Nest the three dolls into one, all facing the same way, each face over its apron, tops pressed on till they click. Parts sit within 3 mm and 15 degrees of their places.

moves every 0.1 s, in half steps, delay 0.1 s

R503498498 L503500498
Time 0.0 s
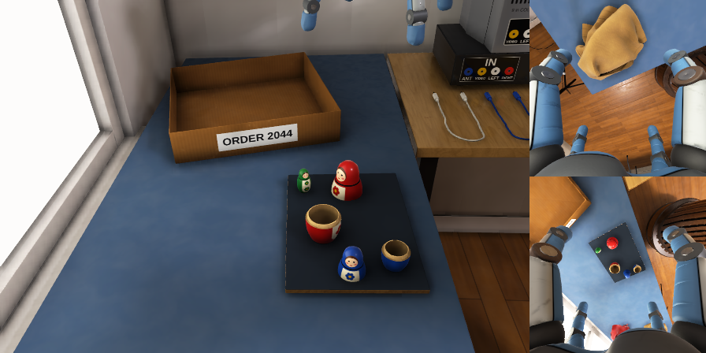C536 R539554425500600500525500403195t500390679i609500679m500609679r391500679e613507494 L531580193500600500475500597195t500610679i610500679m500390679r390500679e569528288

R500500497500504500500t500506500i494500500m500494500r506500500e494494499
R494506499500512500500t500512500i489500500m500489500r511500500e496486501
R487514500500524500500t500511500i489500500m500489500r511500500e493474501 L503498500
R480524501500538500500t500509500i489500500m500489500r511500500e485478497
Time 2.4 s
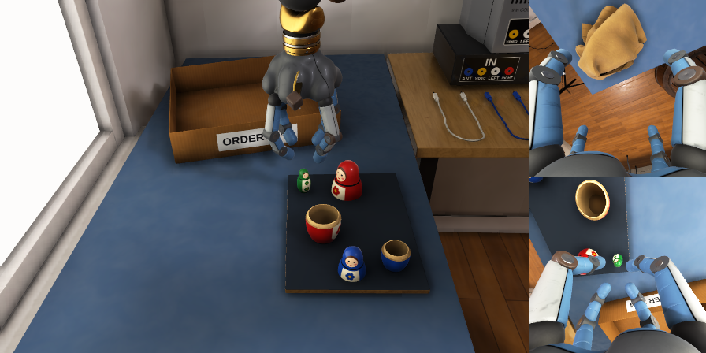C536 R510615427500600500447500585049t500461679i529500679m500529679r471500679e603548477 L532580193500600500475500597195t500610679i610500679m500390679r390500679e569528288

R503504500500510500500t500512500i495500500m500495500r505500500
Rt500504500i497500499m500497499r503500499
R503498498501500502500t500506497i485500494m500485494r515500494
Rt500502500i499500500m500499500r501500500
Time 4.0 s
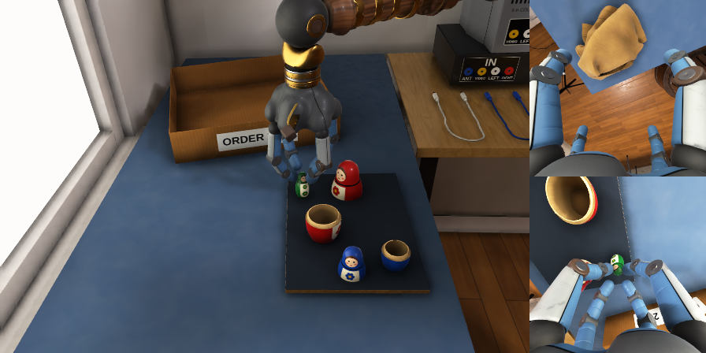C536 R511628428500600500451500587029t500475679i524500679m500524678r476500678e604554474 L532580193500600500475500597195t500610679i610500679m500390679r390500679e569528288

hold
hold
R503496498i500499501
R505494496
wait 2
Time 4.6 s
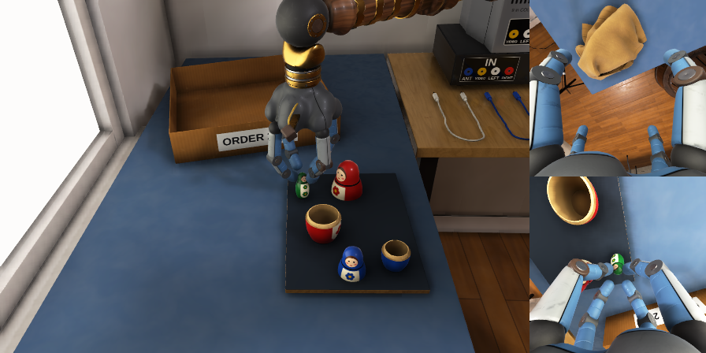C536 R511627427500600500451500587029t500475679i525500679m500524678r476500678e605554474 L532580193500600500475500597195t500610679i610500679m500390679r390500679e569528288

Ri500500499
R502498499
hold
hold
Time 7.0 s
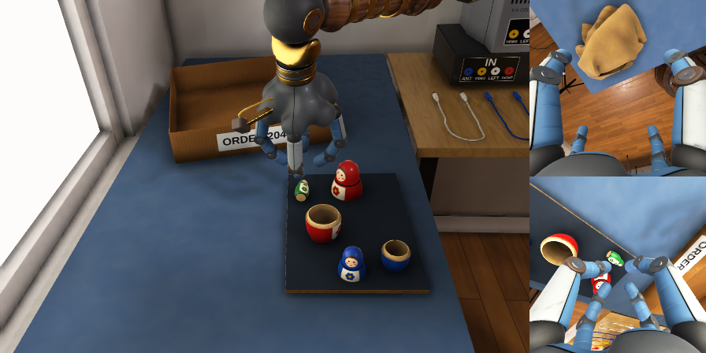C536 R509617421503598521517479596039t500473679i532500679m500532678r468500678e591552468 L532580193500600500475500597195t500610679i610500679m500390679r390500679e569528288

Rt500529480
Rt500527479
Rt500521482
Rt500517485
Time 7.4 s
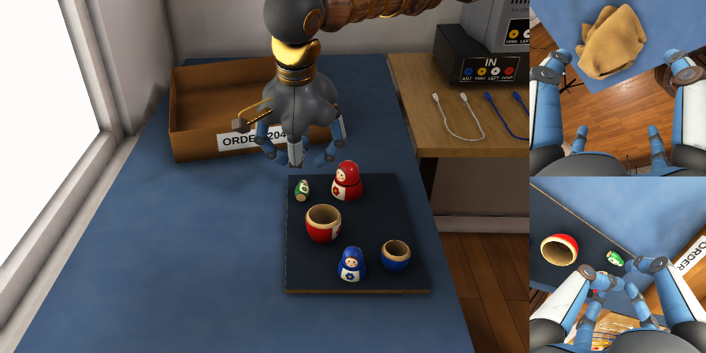C536 R509617421503598521517479596007t500505659i532500679m500532678r468500678e591552468 L532580193500600500475500597195t500610679i610500679m500390679r390500679e569528288

Rt500515486
Rt500515481
Rt500515476
Rt500511483
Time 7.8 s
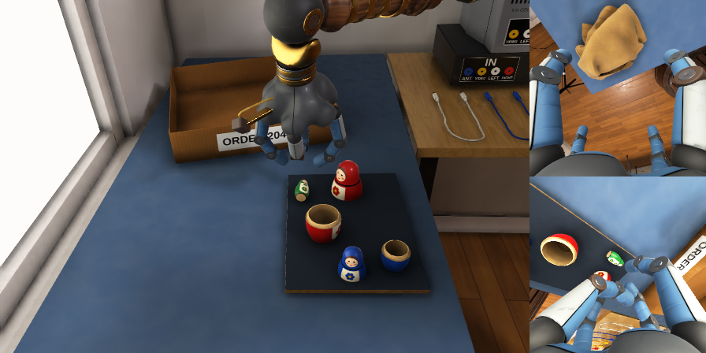C536 R509617421503598521517479596000t500525639i532500679m500532678r468500678e591552468 L532580193500600500475500597195t500610679i610500679m500390679r390500679e569528288

Rt500506488
Rt500502492i498500500m500493500r502500500
Rt500501495m500490499
Rm500484492
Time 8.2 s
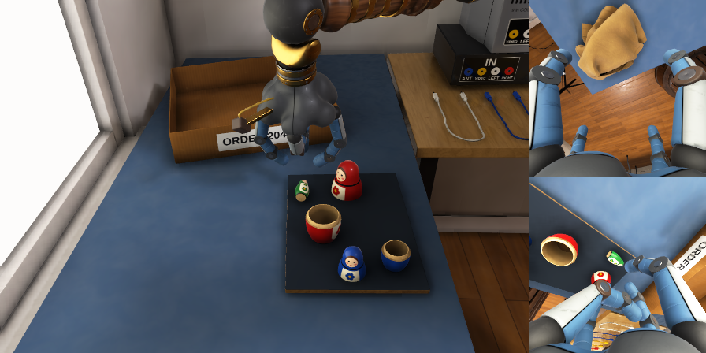C536 R509617421503598521517479596000t500534622i531500679m500529679r469500679e591552468 L532580193500600500475500597195t500610679i610500679m500390679r390500679e569528288

Rm500484492
Rm500485491
Rt500500501m500486490
Rm500486490
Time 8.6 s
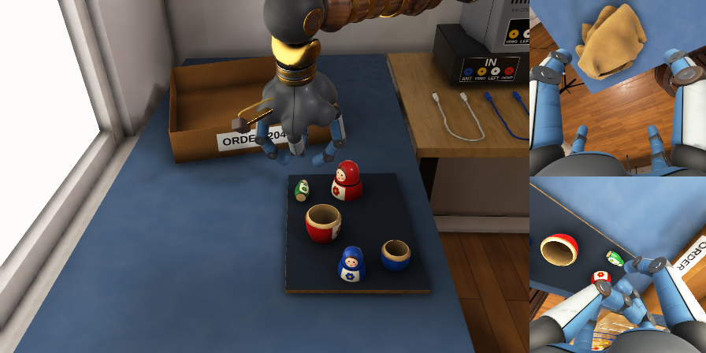C536 R509617421503598521517479596000t500534621i530500679m500509668r470500678e591552468 L532580193500600500475500597195t500610679i610500679m500390679r390500679e569528288

Rm500487489
Rm500487489
Rt500500502m500488489
Rm500488488
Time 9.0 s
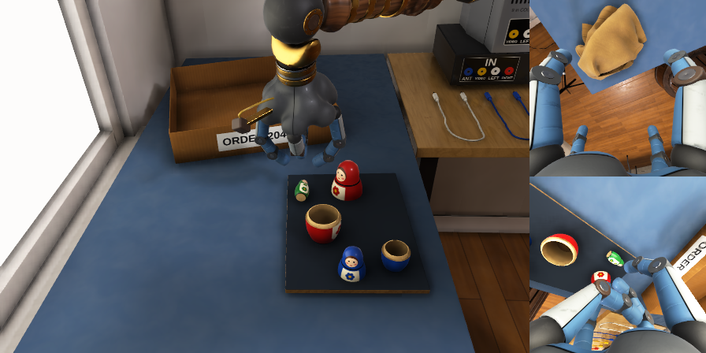C536 R509617421503598521517479596000t500534620i530500679m500500660r470500678e591552468 L532580193500600500475500597195t500610679i610500679m500390679r390500679e569528288

Rt500500501m500489488
Rm500489488
Rm500489488
Rt500501502m500490488
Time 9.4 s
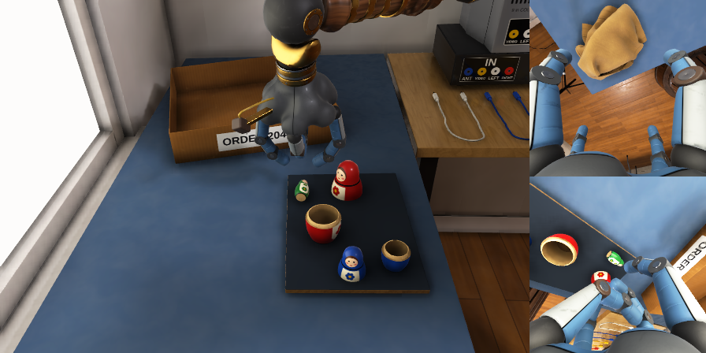C536 R509617421503598521517479596000t500533618i530500679m500495652r470500678e591552468 L532580193500600500475500597195t500610679i610500679m500390679r390500679e569528288

Rt500501503m500490487
Rt500501504m500490487
Rm500491487
Rm500491487
Rt500501505m500491487
Rt500501503m500491487
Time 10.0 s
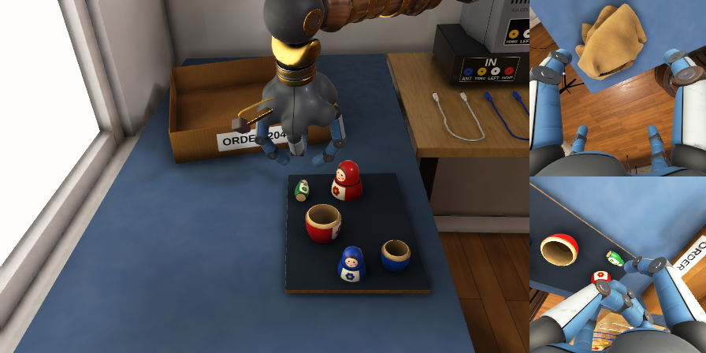C536 R509617421503598521517479596000t500534617i530500679m500493644r470500678e591552468 L532580193500600500475500597195t500610679i610500679m500390679r390500679e569528288

hold
Rm500491487
Rt500500504
R504496499500498500500t500500505m500492487
hold
R503496498500498500500t500501506m500492487
hold
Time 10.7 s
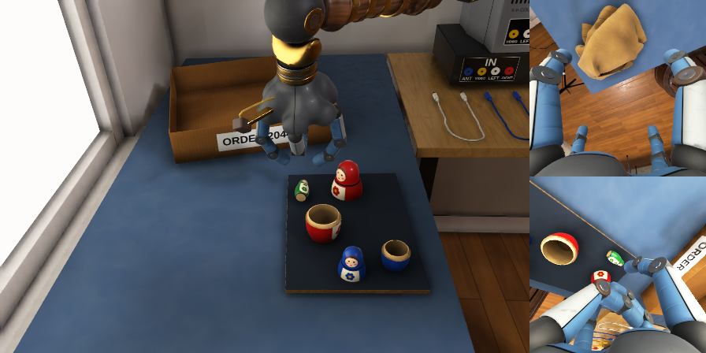C536 R509616421503598521516479596000t500534616i530500679m500492640r470500678e591552468 L532580193500600500475500597195t500610679i610500679m500390679r390500679e569528288

hold
Rt500500504m500492488
hold
R504498499
Rt500500505m500493498
Rt500500506m500492489
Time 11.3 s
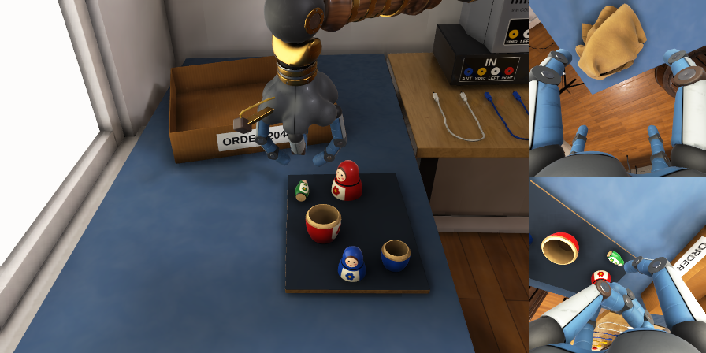C536 R509616421503598521516479597000t500535615i530500679m500493639r470500678e592552468 L532580193500600500475500597195t500610679i610500679m500390679r390500679e569528288

hold
Rm500492487
Rm500492488
hold
Rt500499505m500492488
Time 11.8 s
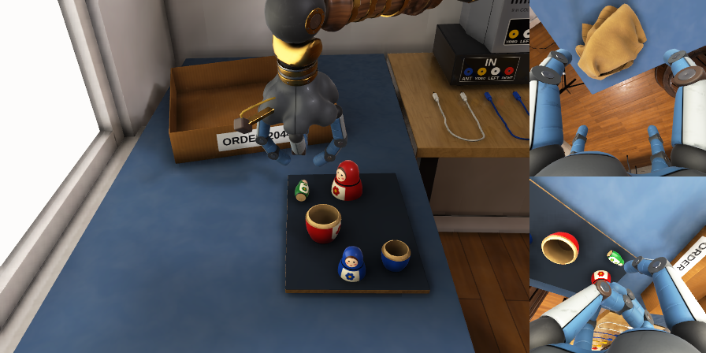C536 R509616421503598521516479597000t500535616i530500679m500493640r470500678e592552468 L532580193500600500475500597195t500610679i610500679m500390679r390500679e569528288

Rt500499504m500492489
hold
Rt500500505
Rt500500506
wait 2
R502502499m500497495
R502512499
R503536498t500499502m500497495
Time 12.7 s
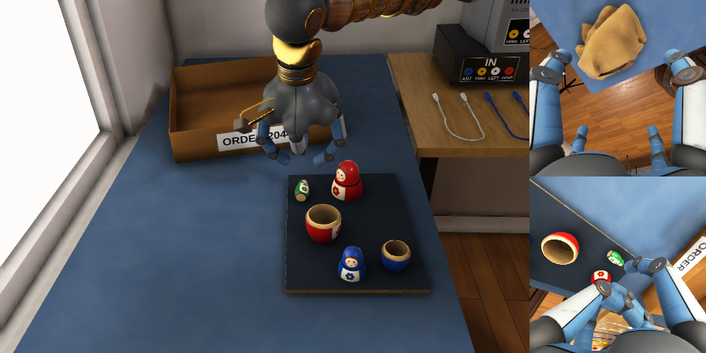C536 R509617421503598521516479597000t500535615i530500679m500493640r470500678e592553468 L532580193500600500475500597195t500610679i610500679m500390679r390500679e569528288

R504556499e503518488
R504556502
R502548503t500499503
R502536503t500499504
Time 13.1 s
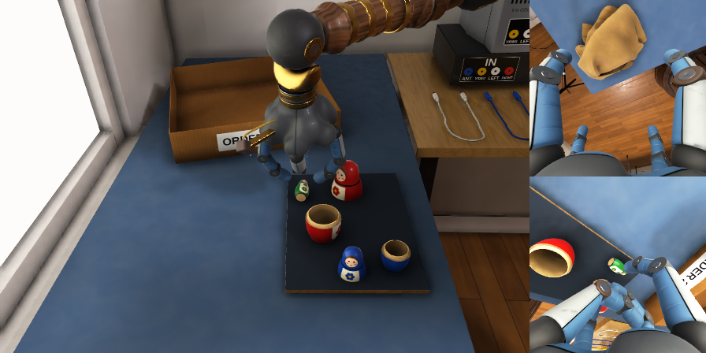C536 R509627421504598521516479597000t500534615i530500679m500493639r470500678e593556466 L531580193500600500475500597195t500610679i610500679m500390679r390500679e569528288

R504524502
R503516500t500500505
R503512500t500500506
R503506500
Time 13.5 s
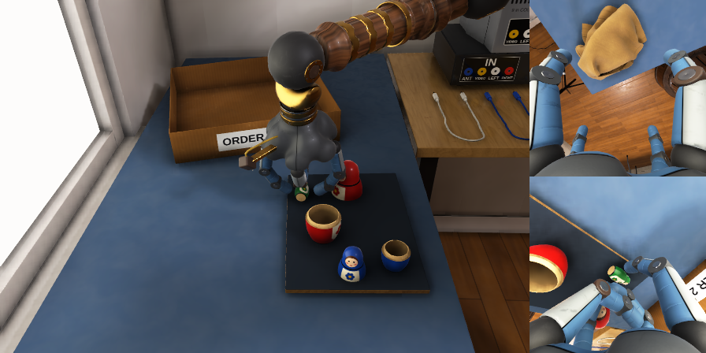C536 R509635422503598521516479597000t500534615i530500679m500493639r470500678e595559465 L532580193500600500475500597195t500610679i610500679m500390679r390500679e569528288

R502502499t500500506
R502500499t500499503m500497495
Rt500498502
hold
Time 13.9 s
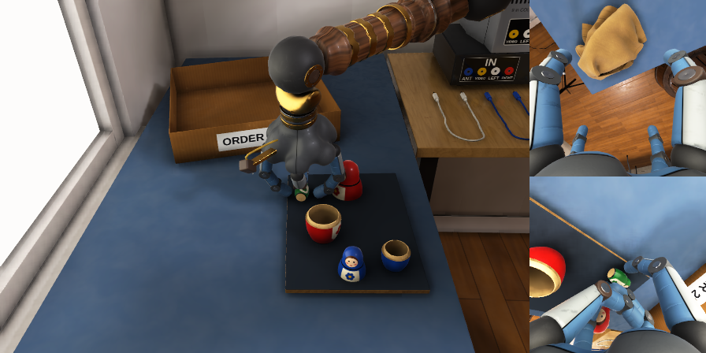C536 R509636422503598521516479597000t500534615i530500679m500494640r470500678e595560464 L532580193500600500475500597195t500610679i610500679m500390679r390500679e569528288

Rt500499503
Ri497500500m500497495r503500500
Rt500500505
hold
Rt500500506i497500500r503500500
Ri497500500r503500500
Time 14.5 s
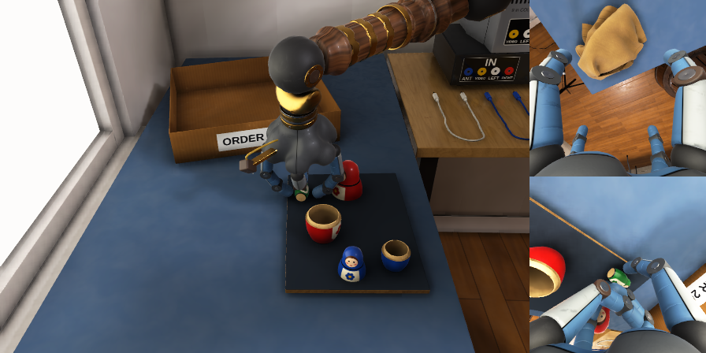C536 R509636422503598521516479597000t500535615i527500679m500494640r473500678e595560464 L532580193500600500475500597195t500610679i610500679m500390679r390500679e569528288

Rt500499503r503500500
Rt500498502i497500500r503500500
Ri497500500r503500500
Rt500499503r503500500
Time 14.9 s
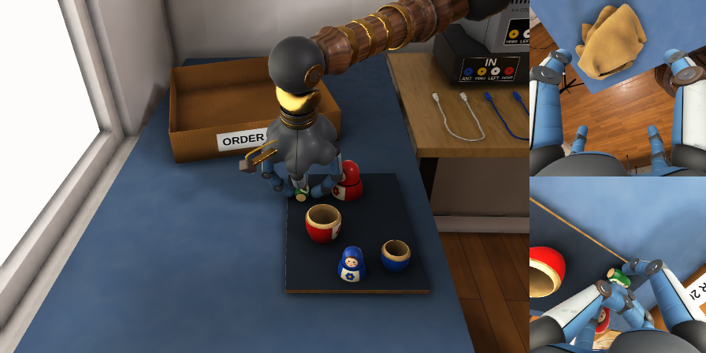C536 R509636422503598521516479597000t500534615i524500679m500494639r476500679e595560464 L532580193500600500475500597195t500610679i610500679m500390679r390500679e569528288

Rt500499504i497500500r503500500
Rt500500505i497500500r503500500
Ri497501500r503500500
Rt500500506
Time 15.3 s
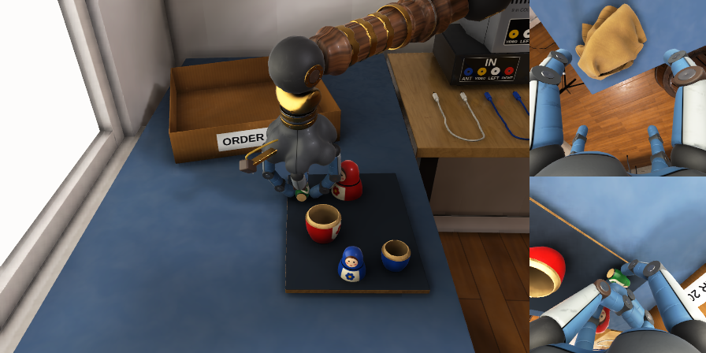C536 R509636422503598521516479597000t500534615i522500679m500493639r478500679e595560464 L532580193500600500475500597195t500610679i610500679m500390679r390500679e569528288

Rr503500500
R503492498t500498503i497501500e490492500
R503482498t500498502
R502454499r503500500
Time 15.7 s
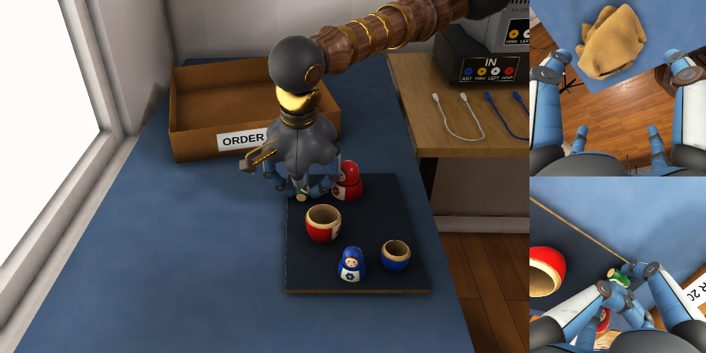C536 R509635422503598521516479597000t500534615i522501681m500494639r479500680e594558465 L532580193500600500475500597195t500610679i610500679m500390679r390500679e569528288

R502428499e485476510
R503424490500512500500e477478503
R501434479500526500500e472490487
R502462468500542500500e468510469
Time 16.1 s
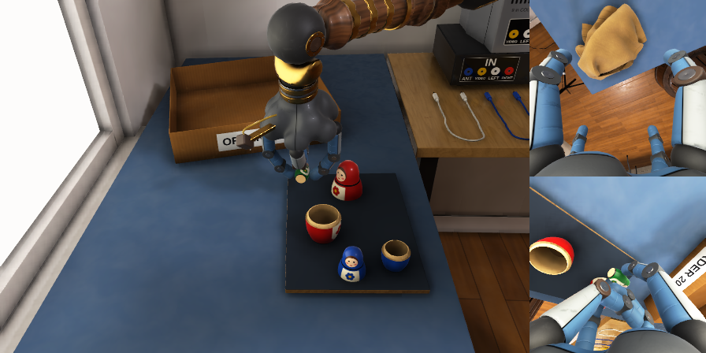C536 R509621420504598520522480595000t500534614i522501681m500493639r478500681e592555466 L532580193500600500475500597195t500610679i610500679m500390679r390500679e569528288

R501494463502550499500e472526458
R502534473502534499500e486530463
R503560490500512500500e500526477
R504560499e504522486
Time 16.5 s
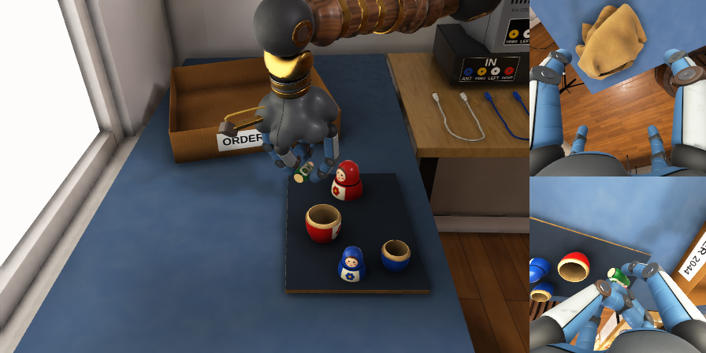C536 R509621414510598519547479586000t500534615i522501681m500493640r479500681e589559460 L531580193500600500475500597195t500610679i610500679m500390679r390500679e569528288

R503544500e501514489
R502524499
R503510498
hold
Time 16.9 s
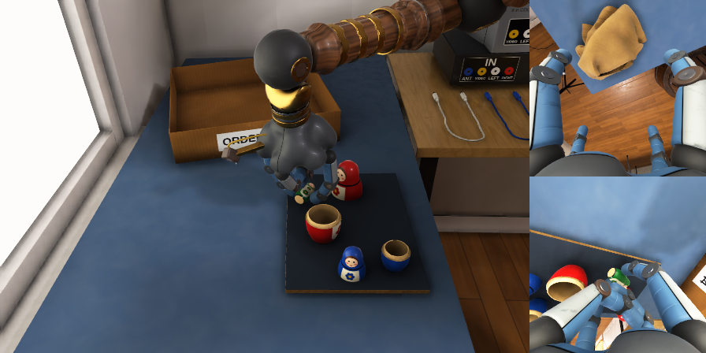C536 R510632415510598518547479586000t500534614i522501681m500493639r479500681e591563458 L532580193500600500475500597195t500610679i610500679m500390679r390500679e569528288

hold
hold
hold
R502500499
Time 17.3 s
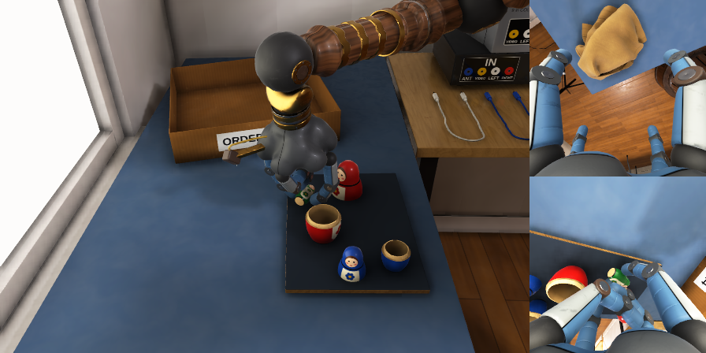C536 R510632414510598518547479586000t500534614i522501681m500493639r479500681e591563458 L532580193500600500475500597195t500610679i610500679m500390679r390500679e569528288

R502504499
R503508498
R504508499
R503506500
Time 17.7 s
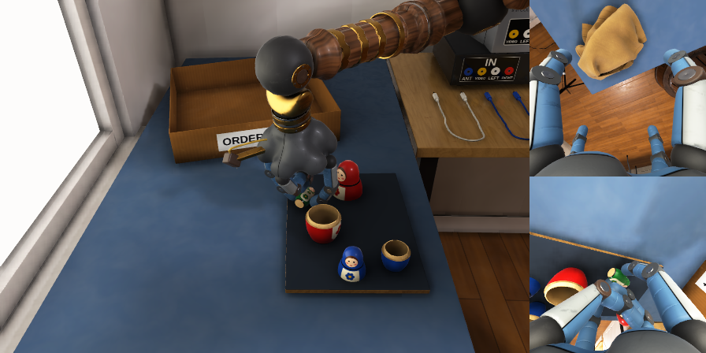C536 R510634414510598518547479586000t500534614i522501681m500493640r479500681e591564458 L532580193500600500475500597195t500610679i610500679m500390679r390500679e569528288

R502504499
hold
hold
hold
hold
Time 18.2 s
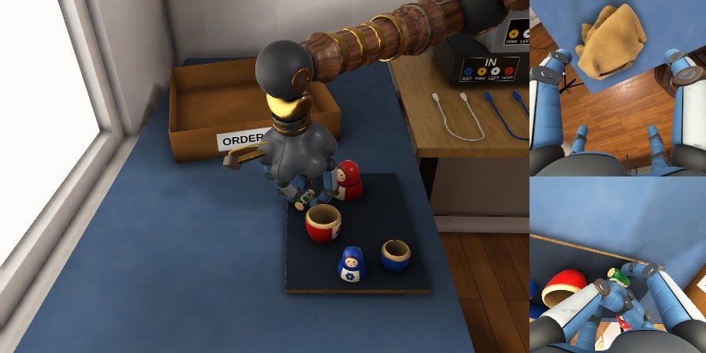C536 R509635414510598518547479586000t500534614i522501681m500493639r479500681e591564458 L532580193500600500475500597195t500610679i610500679m500390679r390500679e569528288

Rt500500506i503500500m500497495r497500500
Rt500499503m500497495
hold
Ri503500500r497500500
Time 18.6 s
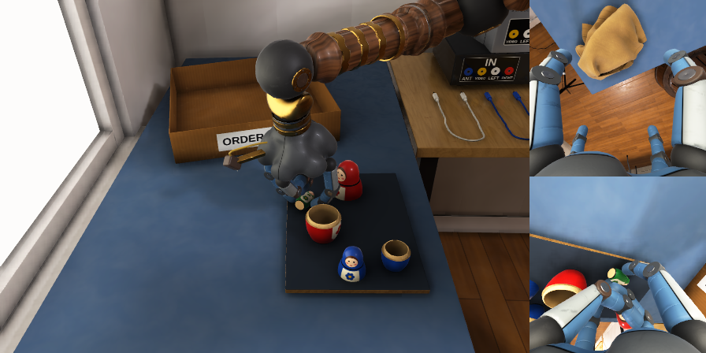C536 R509635414510598518547479586000t500534614i524501681m500493640r476500681e591564458 L532580193500600500475500597195t500610679i610500679m500390679r390500679e569528288

Ri503500500r497500500
Rt500500504i503499500r497500500
Rt500500505i503499500m500497495r497500500
Ri503499500r497500500
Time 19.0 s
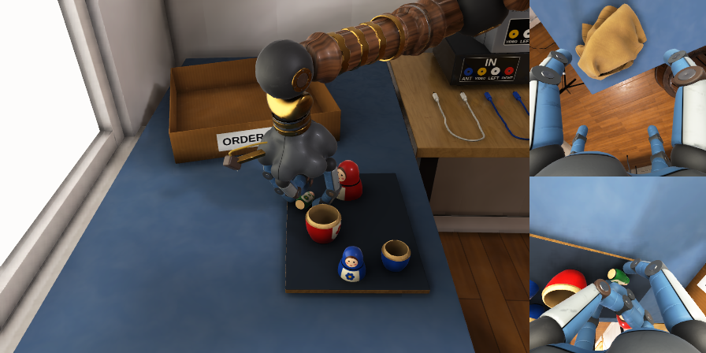C536 R509635414510598518547479586000t500534615i527500681m500493639r473500681e591564458 L532580193500600500475500597195t500610679i610500679m500390679r390500679e569528288

Rt500500506i503500500r497500500
Rt500500507i503500500r497500500
Ri503500500r497500500
Rt500498503m500497495r497500500
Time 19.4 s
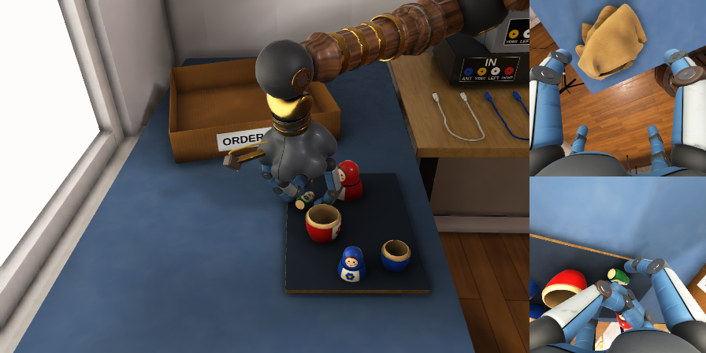C536 R509635414510598518547479586000t500535616i531500681m500494640r470500681e591564458 L532580193500600500475500597195t500610679i610500679m500390679r390500679e569528288

Rt500498502i501500499
R503498500497500502500i499500499r499500499
R504498502489500506500t500499503i499500499m500497495r500500499
R507500505473500514500t500499504i499500499r501500499
R509500508456502525500t500500505i499500499m500497495r502500499e598538524
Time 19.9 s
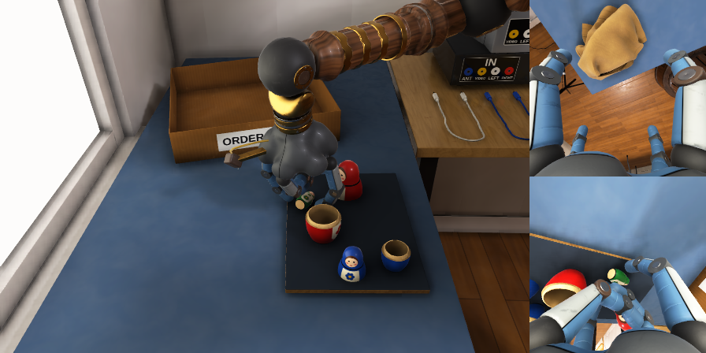C536 R510635415508599515548483586000t500534615i531500680m500494639r468500680e594565459 L531580193500600500475500597195t500610679i610500679m500390679r390500679e569528288

R512500511448502528500e619546518
R512500511447500530500t500500506e618554498
R507502509451500529500r501500499e605552480
R505502506457502527500t500498503m500497495e584544474
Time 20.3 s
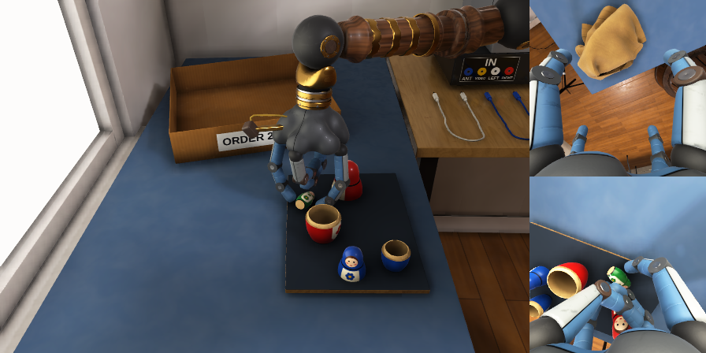C536 R511636416486596474547530583000t500535615i530500679m500494640r470500680e624578461 L532580193500600500475500597195t500610679i610500679m500390679r390500679e569528288

R504502505467502519500t500498502
R504502505477500513500
R502500503485500510500t500499503
R504498502489502506500t500499504m500497495
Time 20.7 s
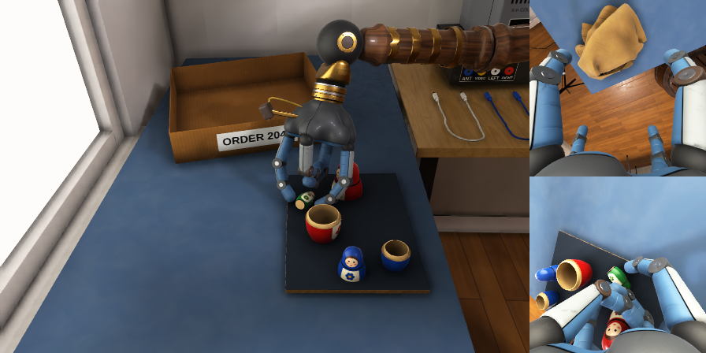C536 R511636416473584454541554574000t500534614i530500679m500494640r471500679e634584456 L532580193500600500475500597195t500610679i610500679m500390679r390500679e569528288

R506498501493500503500t500500505
R503498500495500504500m500497495
Rt500500506
Rt500500507
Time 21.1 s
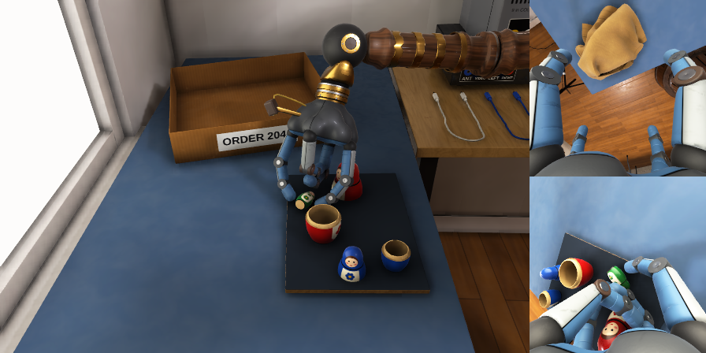C536 R511636416471581449540559570000t500535615i530500679m500494639r471500679e636585454 L532580193500600500475500597195t500610679i610500679m500390679r390500679e569528288

hold
Rt500498503m500497495
Rt500498502i497500500r503500500
hold
Rt500499503m500497495
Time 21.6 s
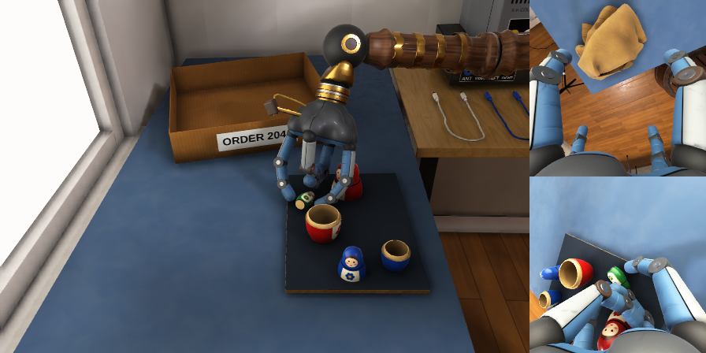C536 R511636416471581449540559571000t500534615i529500679m500494639r472500679e636585454 L532580193500600500475500597195t500610679i610500679m500390679r390500679e569528288

Rt500499504i497500500r503500500
Rt500499505i497500500m500497495r503500500
Ri497500500r503500500
Rt500500506i497500500m500497495r503500500
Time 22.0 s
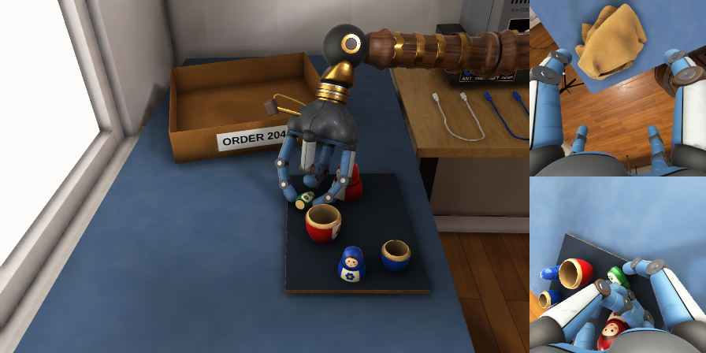C536 R511636416471581449540558571000t500534615i525500679m500494639r475500679e636585454 L532580193500600500475500597195t500610679i610500679m500390679r390500679e569528288

Ri497500500r503500500
Rt500499503i497500500m500497495r503500500
Rt500498502i497500500r503500500
Ri497500500r503500500
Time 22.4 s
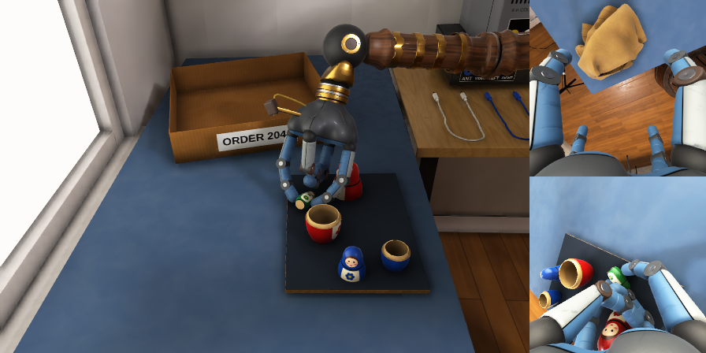C536 R511636416471581449540558571000t500535615i523500679m500494640r478500679e636585454 L532580193500600500475500597195t500610679i610500679m500390679r390500679e569528288

Rt500499503
Rt500499504i497500500r503500500
Rt500500505m500497495
R504494499
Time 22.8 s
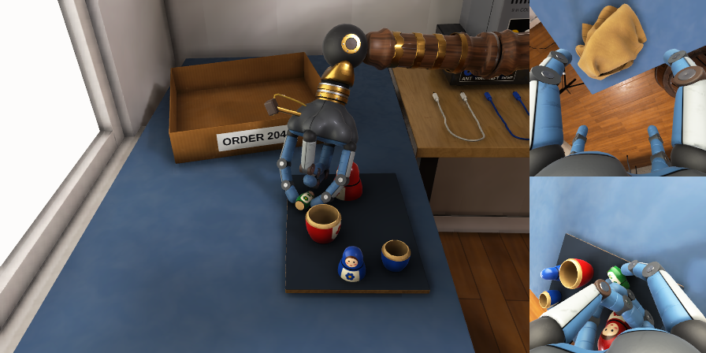C536 R511636416471581449540558571000t500534615i522500680m500494639r479500680e636585454 L532580193500600500475500597195t500610679i610500679m500390679r390500679e569528288

R504484499t500500506i497501500r503500500
R502456499
R502424499e486478527
R508422494505486496500e467460545
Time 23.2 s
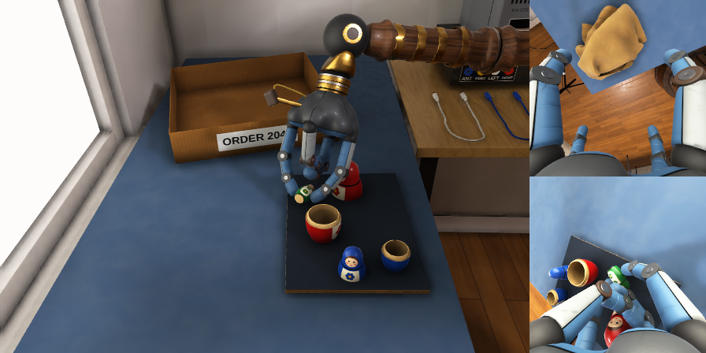C536 R511627417471581450540558571000t500535616i522501682m500494640r479500681e635583457 L531580193500600500475500597195t500610679i610500679m500390679r390500679e569528288

R511440488515468493500e443444553
R513466484524452491500e423434554
R518484481531440491500e412428547
R522492480533434494500e412428537
